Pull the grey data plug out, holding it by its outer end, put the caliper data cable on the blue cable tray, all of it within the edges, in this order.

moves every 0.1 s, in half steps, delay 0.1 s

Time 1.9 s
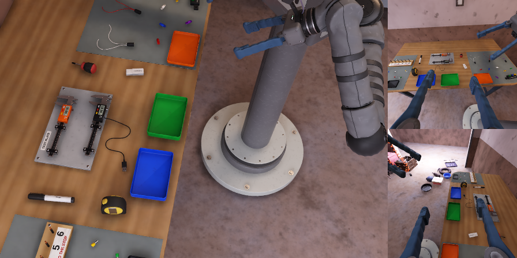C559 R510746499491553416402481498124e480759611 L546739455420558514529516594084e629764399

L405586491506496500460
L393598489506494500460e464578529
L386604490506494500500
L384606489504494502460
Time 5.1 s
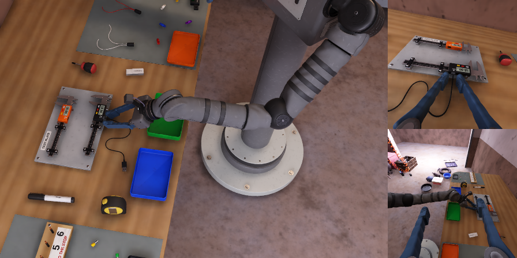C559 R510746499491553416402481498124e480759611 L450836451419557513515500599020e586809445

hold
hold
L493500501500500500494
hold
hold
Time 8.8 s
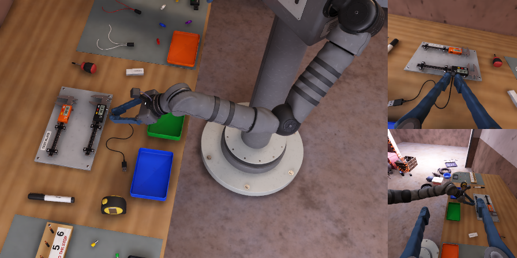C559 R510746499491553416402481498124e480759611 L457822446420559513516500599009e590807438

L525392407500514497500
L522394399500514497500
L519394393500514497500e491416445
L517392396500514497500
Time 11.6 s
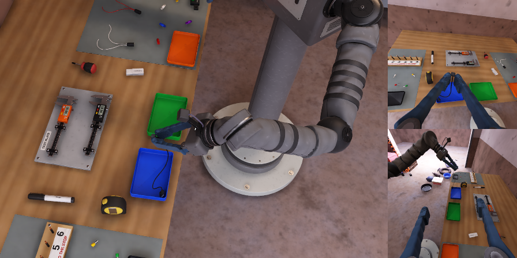C559 R510746499491553416402481498124e480759611 L494773399427564525533500594008e610771405

L503584564499502496500
L503592552
L506594547500500497500
L510596545500500497500
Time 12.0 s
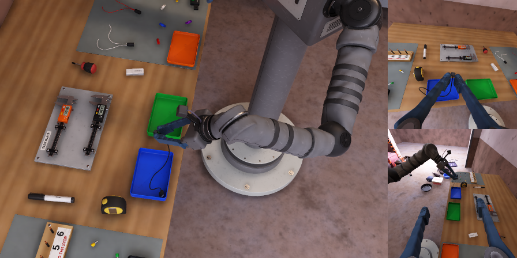C559 R510746499491553416402481498124e480759611 L495788410429566525533500594008e614781407

L514594547499500496500
L520592550
L524588551e535554525
L524576546500500497500e533548523
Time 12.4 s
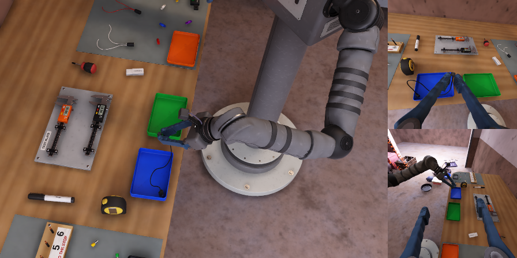C559 R510746499491553416402481498124e480759611 L497804418430567524533500594008e619790410

L520558536
L514536523
hold
hold
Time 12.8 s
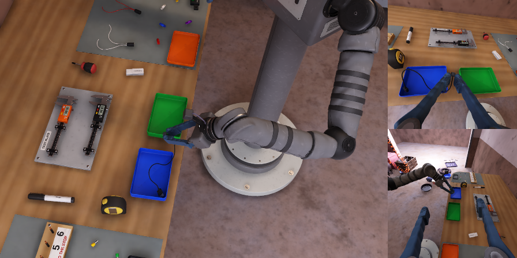C559 R510746499491553416402481498124e480759611 L501813424431568524533500594008e624797413

L500502500
hold
hold
hold
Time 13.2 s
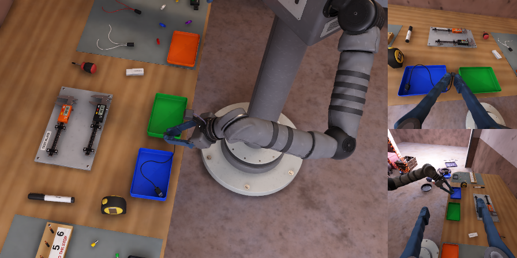C559 R510746499491553416402481498124e480759611 L501814424431568524533500594008e624797414

hold
hold
hold
hold
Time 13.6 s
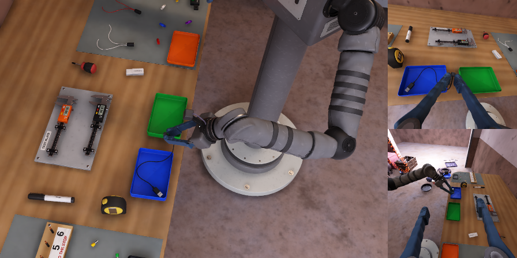C559 R510746499491553416402481498124e480759611 L501814424431568524533500594008e624797414

hold
L490510498499500499500
L482522495499500496500
L465542489497500491500
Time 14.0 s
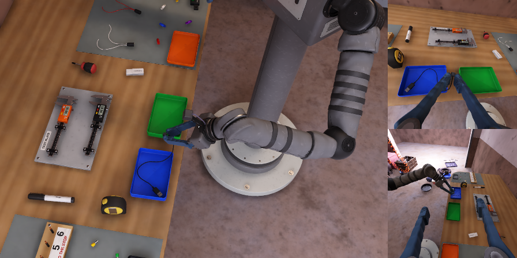C559 R511746499491553416402481498124e479759611 L500815424431568524533500594008e624797414

L455556482496498490500
L454560478495498489500
L461556474495498489500
L468548472495498491500
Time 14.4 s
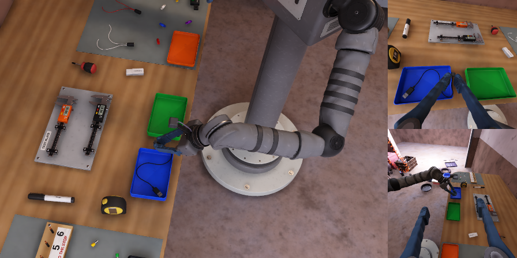C559 R510746499491553416402481498124e479759611 L493824421436573523533499594008e616797415

L474544470496498493500
L477542467496498493500
L480540464497498491500
L482534467
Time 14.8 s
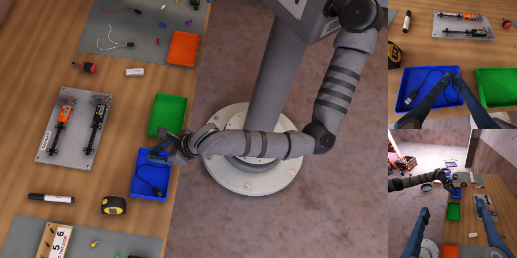C559 R510746499491553416402481498124e479759611 L488832416439577521532500595008e610796417

L487526471497500494500
L493518481
L496508490
hold
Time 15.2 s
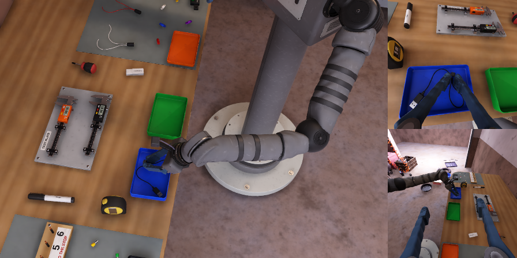C559 R510746499491553416402481498124e479759611 L486836412442579520532500595008e605794418

hold
hold
L500500500500500500514
hold
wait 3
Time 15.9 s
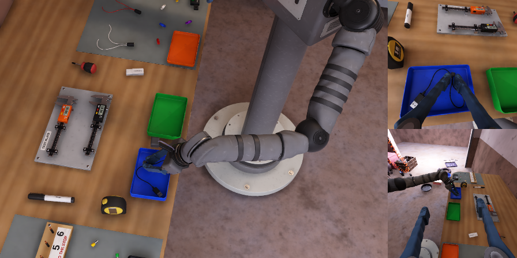C559 R510746499491553416402481498124e480759611 L486836411442579520532500595014e605794418

hold
L500494500
L503480500
L503458500
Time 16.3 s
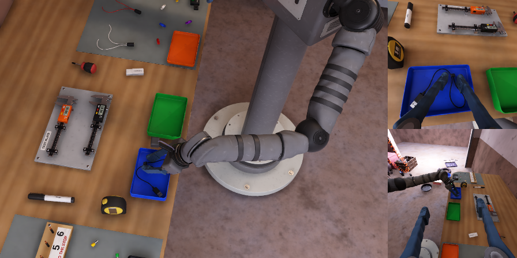C559 R510746499491553416402481498124e480759611 L486836411442579520532500595022e604794418

L504432499e500478486
L509410492500496503540
L517392478501490507540
L528392465504486510540
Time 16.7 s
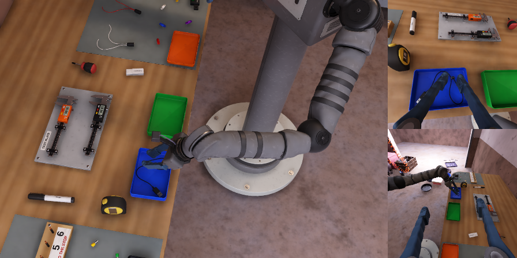C559 R510746499491553416402481498124e480759611 L486826411441578519532500595022e605791415

L534402454505486511540
L531424457504490510540
L526448464503492506540
L517470478501496504518
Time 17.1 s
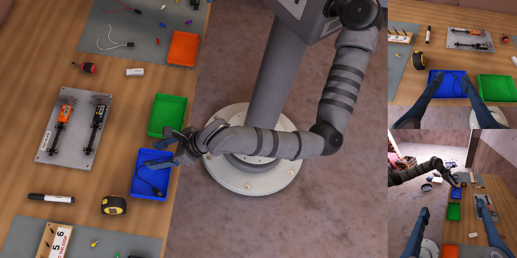C559 R510746499491553416402481498124e480759611 L492809404435574516524500597062e612786410

hold
hold
hold
hold
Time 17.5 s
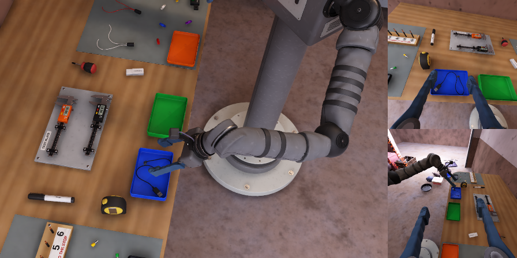C559 R510746499491553416402481498124e480759611 L494805401433573515522500598080e614785409

hold
hold
hold
hold
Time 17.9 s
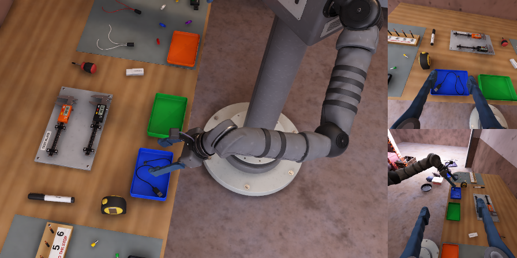C559 R510746499491553416402481498124e480759611 L494805401433573515522500598080e614785409

hold
hold
hold
hold
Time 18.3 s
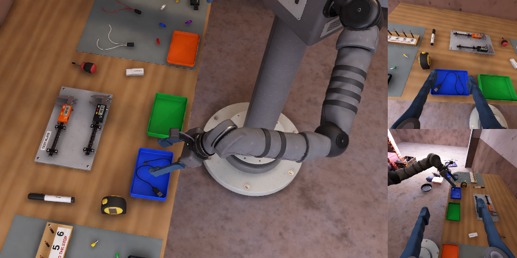C559 R510746499491553416402481498124e480759611 L494805401433573515522500598080e614785409

done
